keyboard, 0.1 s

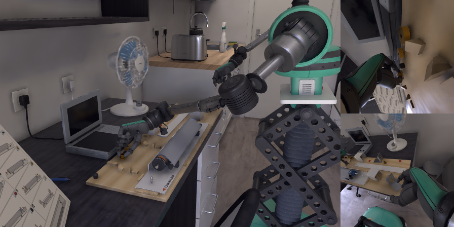R 273 360 1517, -11 71 -69, -93 18 33, 28, tips 15 17 124, 16 77 126, 6 44 74, -10 41 66, -21 39 60. L -169 477 934, -27 56 -79, 94 -1 -33, 3, tips 15 -34 124, 16 -60 125, 6 -44 70, -10 -40 61, -21 -40 55. Base. Camera 511, 0 33 94, 100 0 0

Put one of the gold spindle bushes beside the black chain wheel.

R> x1 L> d2 r13 s1 i3 q1 l1 x3 middle 0 0 -1
